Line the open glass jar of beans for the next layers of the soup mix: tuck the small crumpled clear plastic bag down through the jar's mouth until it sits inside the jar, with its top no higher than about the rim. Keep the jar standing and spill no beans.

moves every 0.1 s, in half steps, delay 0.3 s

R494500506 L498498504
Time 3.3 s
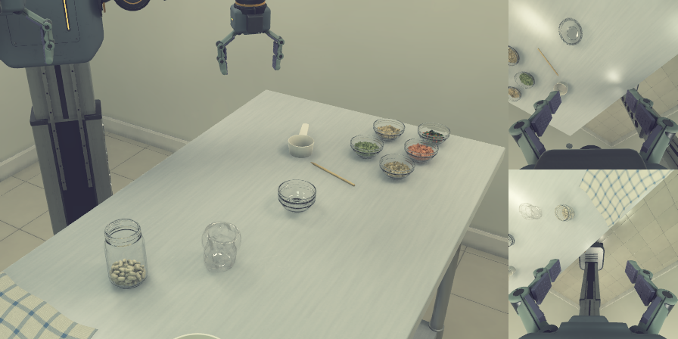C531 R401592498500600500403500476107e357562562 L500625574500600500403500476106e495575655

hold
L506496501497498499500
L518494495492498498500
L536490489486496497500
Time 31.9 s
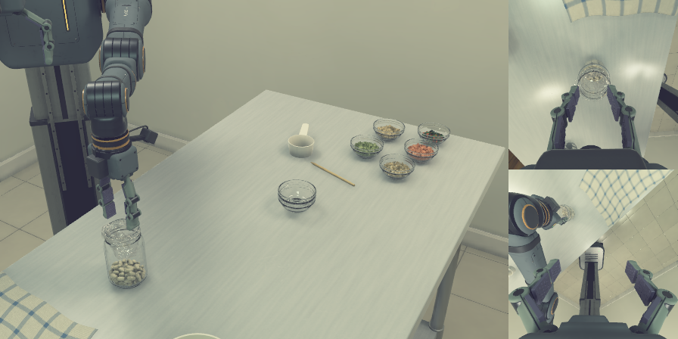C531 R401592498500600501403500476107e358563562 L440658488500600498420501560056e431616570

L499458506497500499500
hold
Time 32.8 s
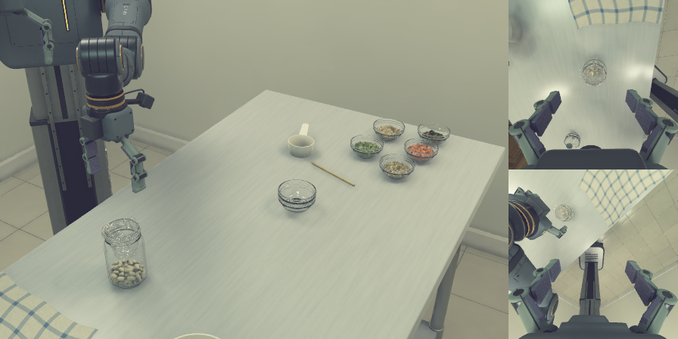C531 R401592498500600501403500476107e358563562 L440644489501600494420504560106e430615569

hold
hold
hold
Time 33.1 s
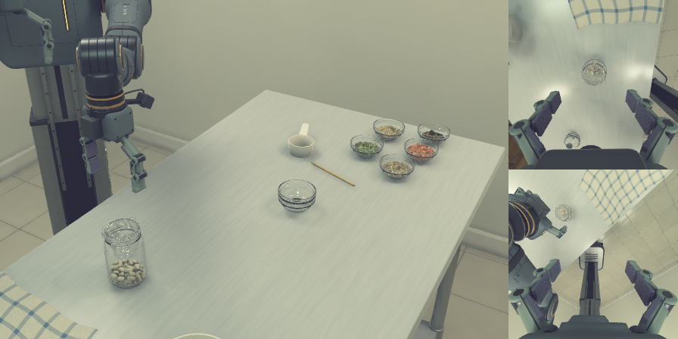C531 R401592498500600501403500476106e358563562 L440644489501600495420504560106e430614569

hold
hold
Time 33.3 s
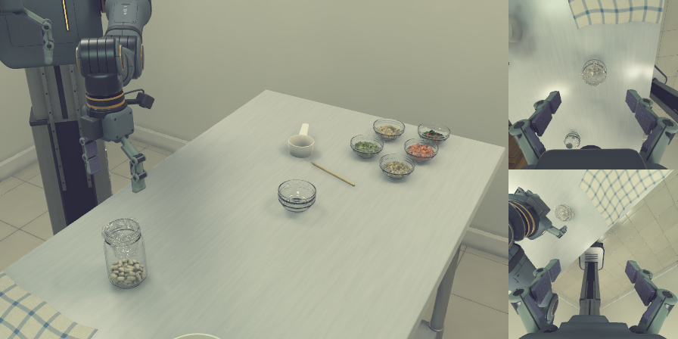C531 R401592498500600501403500476106e358563562 L440644489501600495420504560106e430614569

hold
hold
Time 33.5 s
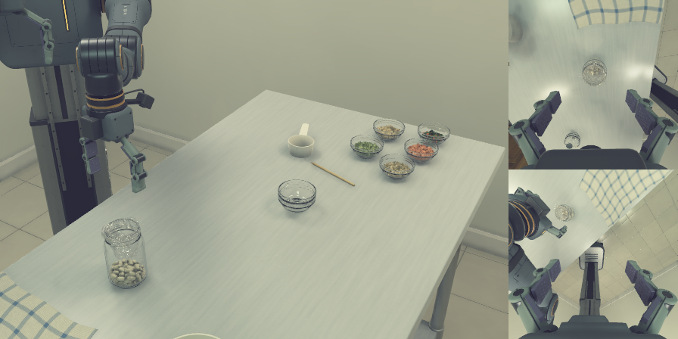C531 R401592498500600501403500476106e358563562 L440644489501600494420504560106e430614569

hold
hold
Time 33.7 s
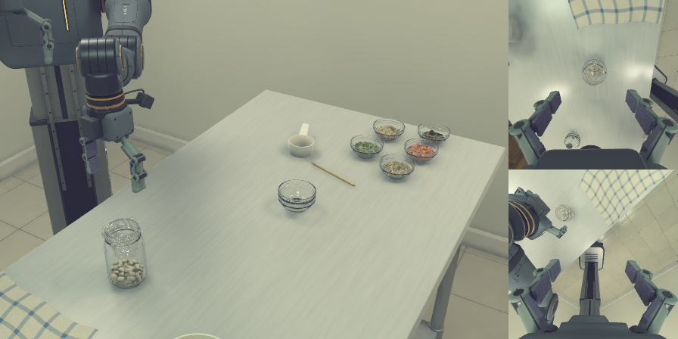C531 R401592498500600501403500476106e358563562 L440644489501600494420504560106e430614569

done
